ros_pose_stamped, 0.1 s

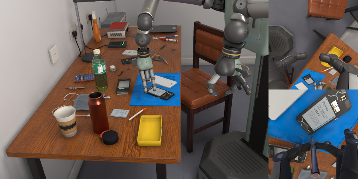R 557 -201 67, 2 0 -100, 11 99 0, 5, tips 0 -13 129, 23 81 144, 0 10 131, -23 81 144. L 473 287 217, 18 1 -98, 98 -2 18, 26, tips 0 23 129, 23 -102 129, 0 -21 131, -23 -102 129. Base. Camera 1066 996 770, -30 -81 -49, -92 39 -8
right_pose: {position: {x: 0.5565, y: -0.2014, z: 0.0665}, orientation: {x: 0.053, y: 0.999, z: 0.000, w: 0.012}}
right_gripper: {position: 0.0050}
right_thumb: {thumb_x: 0.0000, thumb_y: -0.0129, thumb_z: 0.1289}
right_index: {index_x: 0.0230, index_y: 0.0810, index_z: 0.1443}
right_middle: {middle_x: 0.0000, middle_y: 0.0098, middle_z: 0.1307}
right_ring: {ring_x: -0.0230, ring_y: 0.0810, ring_z: 0.1443}
left_pose: {position: {x: 0.4732, y: 0.2870, z: 0.2169}, orientation: {x: 0.711, y: 0.698, z: 0.069, w: 0.062}}
left_gripper: {position: 0.0261}
left_thumb: {thumb_x: 0.0000, thumb_y: 0.0231, thumb_z: 0.1291}
left_index: {index_x: 0.0230, index_y: -0.1024, index_z: 0.1291}
left_middle: {middle_x: 0.0000, middle_y: -0.0207, middle_z: 0.1311}
left_ring: {ring_x: -0.0230, ring_y: -0.1023, ring_z: 0.1293}
base: {forward: 0.0000, left: 0.0000, turn_left: 0.000}

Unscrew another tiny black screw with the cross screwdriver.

right_pose: {position: {x: 0.5583, y: -0.2030, z: 0.0664}, orientation: {x: 0.304, y: 0.952, z: -0.003, w: 0.012}}
right_gripper: {position: 0.0000}
right_thumb: {thumb_x: 0.0000, thumb_y: 0.0078, thumb_z: 0.1129}
right_index: {index_x: 0.0230, index_y: 0.0815, index_z: 0.1439}
right_middle: {middle_x: 0.0000, middle_y: -0.0233, middle_z: 0.0985}
right_ring: {ring_x: -0.0230, ring_y: 0.0815, ring_z: 0.1439}
left_pose: {position: {x: 0.4732, y: 0.2872, z: 0.2171}, orientation: {x: 0.711, y: 0.698, z: 0.069, w: 0.062}}
left_gripper: {position: 0.0265}
left_thumb: {thumb_x: 0.0000, thumb_y: 0.0236, thumb_z: 0.1292}
left_index: {index_x: 0.0230, index_y: -0.1021, index_z: 0.1291}
left_middle: {middle_x: 0.0000, middle_y: -0.0209, middle_z: 0.1310}
